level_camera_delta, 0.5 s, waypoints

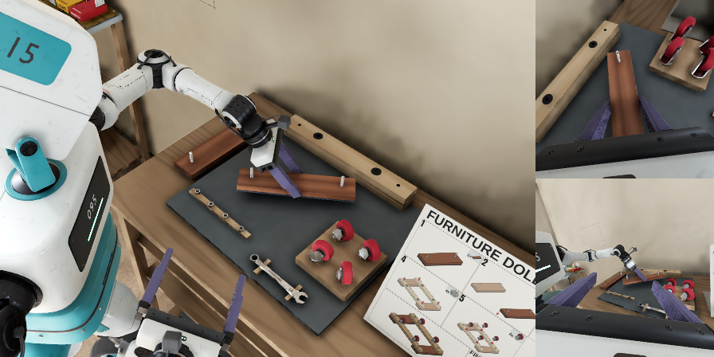R -108 821 550, 19 7 98, 93 29 -21, 128. L 82 1005 940, 54 84 -6, -12 0 -99, 63. Base. Camera 1076, 1 73 69, 100 -1 0

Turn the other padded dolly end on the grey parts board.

R499500499 L515500485499458500499
